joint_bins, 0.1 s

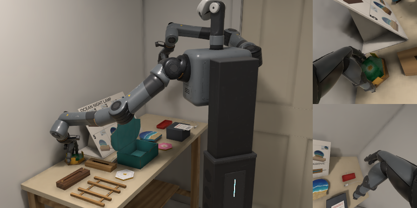R joints 100 34 -68 89 -112 88 -105, 532 100 432, 0 0 -100, 100 0 0, 96, tips 17 -13 122, 29 106 123, 6 107 125, -13 40 67. L joints -13 51 26 59 90 -63 -76, 327 687 31, 4 2 -100, -95 32 -3, 86, tips 16 7 123, 28 -96 125, 6 -94 125, -14 -43 56. Torso joints 788. Base. Camera -1236 675 762, 92 -27 -29, -29 -96 -2

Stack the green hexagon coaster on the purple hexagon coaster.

128 128 128 128 128 128 128 255 128 128 128 128 128 128 128 128 128 128 128 128 125 129 130 133 128 127 131 253 128 131 127 129 124 128 128 124 128 128 128 130 128 128 128 128
